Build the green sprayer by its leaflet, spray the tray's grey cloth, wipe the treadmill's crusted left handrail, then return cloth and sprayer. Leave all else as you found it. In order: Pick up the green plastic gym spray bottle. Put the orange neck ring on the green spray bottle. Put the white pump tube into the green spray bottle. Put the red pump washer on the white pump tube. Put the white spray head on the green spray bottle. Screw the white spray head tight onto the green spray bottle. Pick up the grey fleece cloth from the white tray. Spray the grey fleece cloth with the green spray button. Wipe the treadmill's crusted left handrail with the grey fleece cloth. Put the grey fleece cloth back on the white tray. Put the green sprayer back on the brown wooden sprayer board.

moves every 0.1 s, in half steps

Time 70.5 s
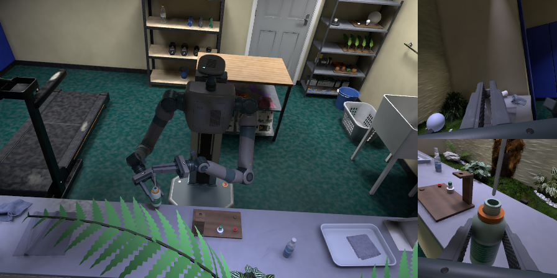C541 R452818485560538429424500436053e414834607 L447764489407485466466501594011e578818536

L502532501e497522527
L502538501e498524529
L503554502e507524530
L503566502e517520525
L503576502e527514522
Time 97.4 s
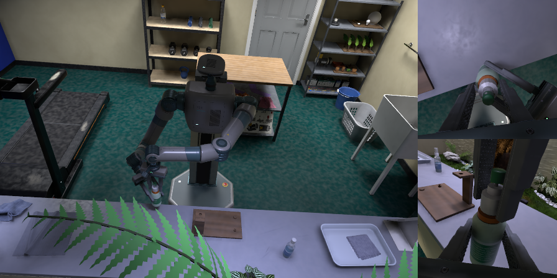C541 R452818485560538429424500436053e414834607 L449803490500600501401500511048e532740509

L503498502500360500500
L503498502501362498500
L503498502501362498500
L501498503501362498500
L501498503500368500500e493514503
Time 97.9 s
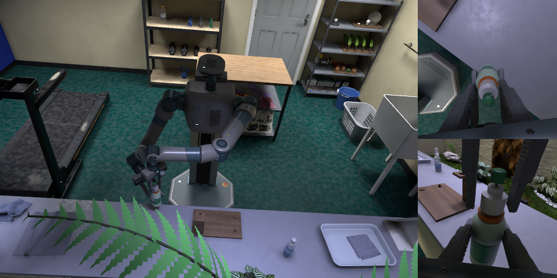C541 R452818485560538429424500436053e414834607 L449803490500600501437500422048e532740509

L501498503500404500500
hold
L503496502
hold
hold
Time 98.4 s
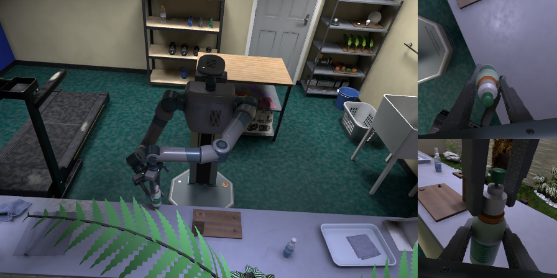C541 R452818485560538429424500436053e414834607 L449803490499600501475500403048e532742509

hold
L503498502500500500460
L502498501500500500460
L502498501500500500460
L502498504500500500490
L502498504500524500490
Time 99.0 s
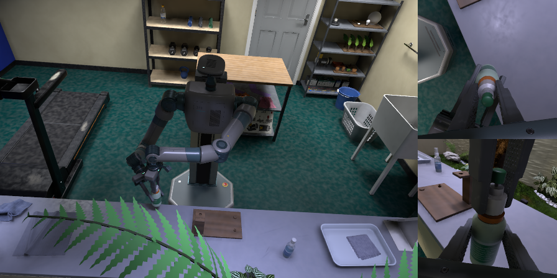C541 R452818485560538429424500436053e414834607 L449803490500600501475501403032e532742509

L502498504500566500490
L503498502500606500500
L503498502499628502500
L502496504499636502500
L502496504499640502500
